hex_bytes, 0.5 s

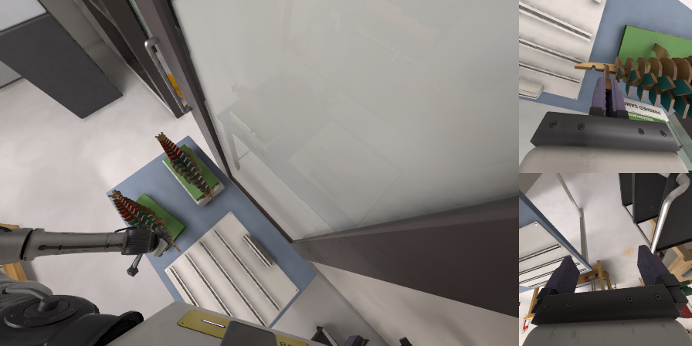R 317 736 -322, -14 95 -28, 60 -14 -79, 94. L -381 789 15, 0 100 0, -82 0 58, 6. Camera 980, 0 93 37, 100 0 0

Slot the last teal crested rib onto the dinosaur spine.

8008008008008008000007FE80091D800800800C70
